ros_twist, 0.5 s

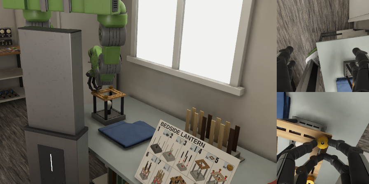R 488 84 204, 0 0 -100, 24 97 0, 19, tips 17 -18 146, 18 18 146, -18 6 145, -18 -3 146. L 470 422 340, 0 -1 -100, 75 -66 0, 126, tips 18 74 147, 18 -74 147, -18 -74 147, -18 74 147. Base. Camera -1096 -680 826, 90 27 -34, 29 -95 4

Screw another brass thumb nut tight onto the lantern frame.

right_twist: {linear: {x: -0.002, y: -0.005, z: 0.001}, angular: {x: 0.00, y: 0.00, z: -0.36}}
right_gripper: {position: 0.005}
right_thumb: {thumb_x: 0.000, thumb_y: 0.000, thumb_z: 0.000}
right_index: {index_x: -0.002, index_y: -0.001, index_z: 0.001}
right_middle: {middle_x: 0.000, middle_y: 0.000, middle_z: 0.000}
right_ring: {ring_x: 0.000, ring_y: 0.000, ring_z: 0.000}
left_twist: {linear: {x: 0.000, y: 0.000, z: 0.000}, angular: {x: 0.00, y: 0.00, z: 0.00}}
left_gripper: {position: 0.126}
left_thumb: {thumb_x: 0.000, thumb_y: 0.000, thumb_z: 0.000}
left_index: {index_x: 0.000, index_y: 0.000, index_z: 0.000}
left_middle: {middle_x: 0.000, middle_y: 0.000, middle_z: 0.000}
left_ring: {ring_x: 0.000, ring_y: 0.000, ring_z: 0.000}
cmd_vel: {linear: {x: 0.000, y: 0.000}, angular: {z: 0.000}}
